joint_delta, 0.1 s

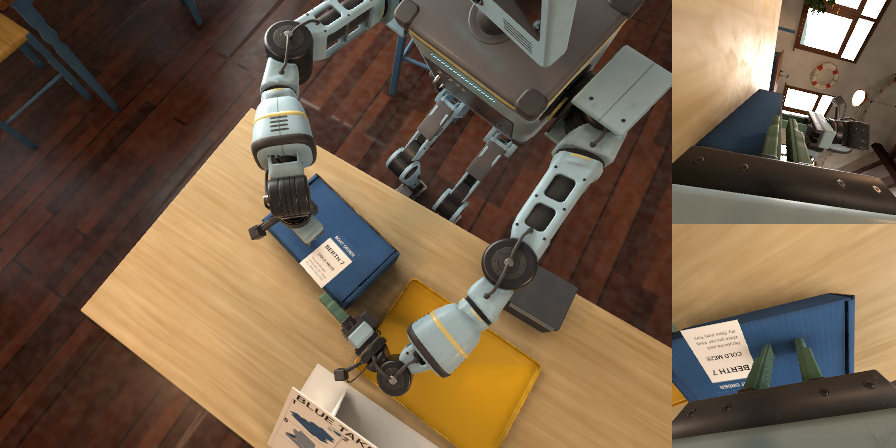R joints 125 8 -95 62 96 -88 54, 613 -38 92, 0 0 -100, -1 -100 0, 31. L joints 106 17 -101 24 9 83 160, 678 109 85, -1 -100 -3, 0 -3 100, 8. Torso joints 352. Base. Camera 734 229 946, -21 -25 -94, -72 69 -2

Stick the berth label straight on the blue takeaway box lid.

R499500500500500500500501 L500505500511500494498501
